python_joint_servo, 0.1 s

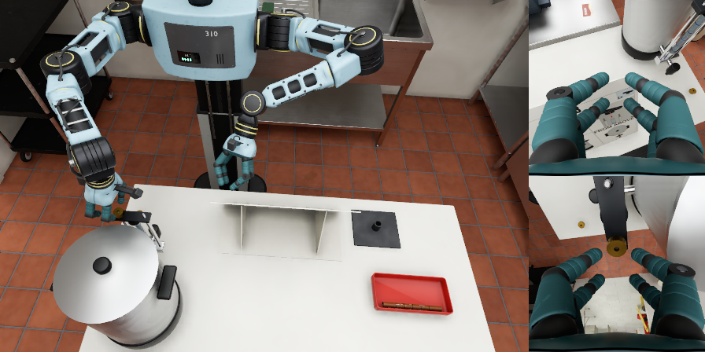R joints 96 17 -91 55 85 -102 43, 596 -174 1216, -2 -20 -98, 99 -13 0, 33, tips 19 -24 131, 19 24 131, -19 24 131, -19 -24 131. L joints 118 53 -125 134 -135 51 -10, 491 117 1198, 66 -25 -71, -35 -94 1, 17, tips 19 17 131, 19 -17 131, -19 -17 131, -19 17 131. Torso joints 899. Base. Camera 1007 219 1984, -57 -1 -82, -5 100 3
right.servo_j([1.668, 0.303, -1.589, 0.952, 1.486, -1.772, 0.758])
right.gripper.move(0.033)
right.move_thumb(0.019, -0.024, 0.131)
right.move_index(0.019, 0.024, 0.131)
right.move_middle(-0.019, 0.024, 0.131)
right.move_ring(-0.019, -0.024, 0.131)
left.servo_j([2.057, 0.923, -2.190, 2.337, -2.350, 0.890, -0.170])
left.gripper.move(0.017)
left.move_thumb(0.019, 0.017, 0.131)
left.move_index(0.019, -0.017, 0.131)
left.move_middle(-0.019, -0.017, 0.131)
left.move_ring(-0.019, 0.017, 0.131)
torso.move(0.899)
base.move(0.000, 0.000, 0.000)

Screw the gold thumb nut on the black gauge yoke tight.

right.servo_j([1.678, 0.379, -1.593, 1.100, 1.439, -1.676, 0.212])
right.move_index(0.019, 0.025, 0.131)
left.gripper.move(0.018)
left.move_thumb(0.019, 0.016, 0.131)
left.move_index(0.019, -0.016, 0.131)
